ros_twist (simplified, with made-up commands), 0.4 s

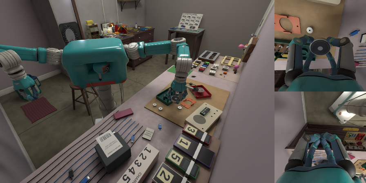R 369 -318 177, 0 1 -100, 3 100 1, 5, tips 0 -9 124, 9 0 124, 0 9 123, -9 0 123. L 464 454 110, 1 -1 -100, 99 -13 1, 49, tips 0 31 122, 31 0 122, 0 -32 122, -32 0 123. Base. Camera 984 138 598, -79 13 -60, 18 98 -2

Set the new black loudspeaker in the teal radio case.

right_twist: {linear: {x: 0.000, y: 0.000, z: 0.000}, angular: {x: 0.00, y: 0.00, z: 0.00}}
right_gripper: {position: 0.004}
right_thumb: {thumb_x: 0.000, thumb_y: 0.000, thumb_z: 0.000}
right_index: {index_x: 0.000, index_y: 0.000, index_z: 0.000}
right_middle: {middle_x: 0.000, middle_y: 0.000, middle_z: 0.000}
right_ring: {ring_x: 0.000, ring_y: 0.000, ring_z: 0.000}
left_twist: {linear: {x: -0.212, y: 0.021, z: 0.026}, angular: {x: 0.00, y: 0.00, z: 0.00}}
left_gripper: {position: 0.035}
left_thumb: {thumb_x: 0.000, thumb_y: 0.000, thumb_z: 0.000}
left_index: {index_x: 0.000, index_y: 0.000, index_z: 0.000}
left_middle: {middle_x: 0.000, middle_y: 0.000, middle_z: 0.000}
left_ring: {ring_x: 0.000, ring_y: 0.000, ring_z: 0.000}
cmd_vel: {linear: {x: 0.000, y: 0.000}, angular: {z: 0.000}}
